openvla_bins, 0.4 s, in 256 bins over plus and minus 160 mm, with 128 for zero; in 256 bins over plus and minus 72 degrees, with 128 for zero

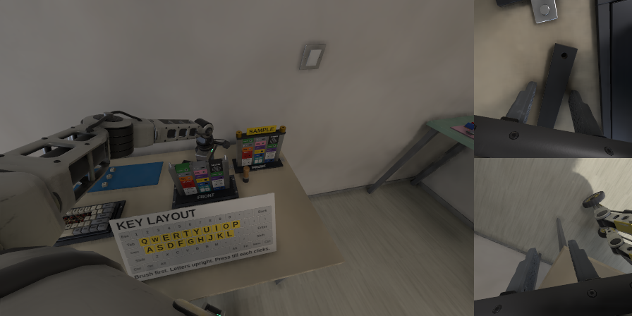R 443 180 237, 0 71 71, -64 55 -55, 44. L -126 39 730, 0 71 71, -24 68 -69, 48. Base. Head 19 45. Camera 555, 0 -71 -71

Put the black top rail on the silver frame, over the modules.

128 128 128 128 128 128 102 128 127 127 128 128 128 1 128 128 128 128 128
